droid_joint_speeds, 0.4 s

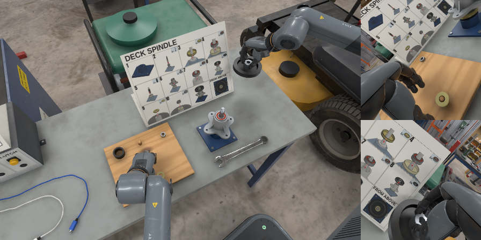R joints 50 64 -41 85 -122 64 -144, 668 -251 164, 2 4 -100, 100 -10 2, 18, tips 17 30 123, 25 63 124, 6 66 124, -13 42 57. L joints 15 69 -29 112 67 -47 1, 560 283 57, 2 -2 -100, -82 57 -3, 55, tips 17 -11 124, 27 -82 125, 6 -82 125, -13 -40 67. Torso joints 727. Base. Camera 280 351 822, 43 -30 -85, -59 -81 -1

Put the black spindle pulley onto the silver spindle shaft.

[0.07, -0.09, 0.03, 0.38, 0.09, 0.16, -0.11, 0.96, 0.000, 0.000, 0.000, 0.000, 0.000, 0.000, 0.000, 0.000, 0.000, 0.000, 0.000, 0.000, 0.00, 0.00, 0.00, 0.00, 0.00, 0.00, 0.00, 0.44, 0.000, 0.000, 0.000, 0.000, 0.000, 0.000, 0.000, 0.000, 0.000, 0.000, 0.000, 0.000, 0.002, 0.000, 0.000, 0.000]
